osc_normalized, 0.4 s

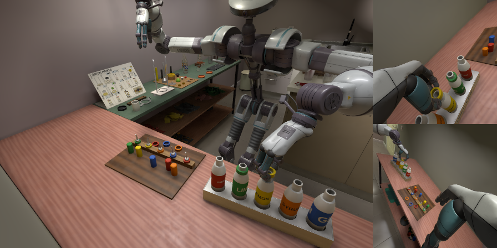R 539 -364 516, 0 0 -100, 74 68 0, 119, tips 21 -14 152, 30 130 154, 6 130 155. L 646 486 222, 0 0 -100, -99 15 0, 31, tips 21 -32 153, 34 -84 155, 9 -83 154. Base. Camera 1130 661 677, -55 -66 -52, -75 66 -4

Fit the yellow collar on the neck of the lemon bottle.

[0.000, 0.000, 0.000, 0.000, 0.000, 0.000, -1.00, 0.000, 0.000, 0.000, 0.000, 0.000, 0.000, 0.000, 0.000, 0.000, 0.004, 0.003, -0.168, 0.000, 0.000, 0.000, 0.73, 0.000, 0.000, 0.000, 0.000, 0.000, 0.000, 0.000, 0.000, 0.000, 0.000, 0.000, 0.000]
